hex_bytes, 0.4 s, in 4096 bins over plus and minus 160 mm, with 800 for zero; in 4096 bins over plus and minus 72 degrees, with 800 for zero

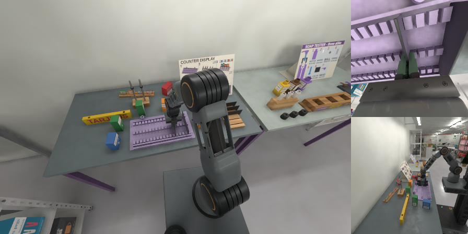R -15 660 456, 0 100 0, 98 0 21, 3. Base. Camera 710, 0 79 61, 100 0 0

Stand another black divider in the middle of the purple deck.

7FB7FE7F0800800800CE1800800800
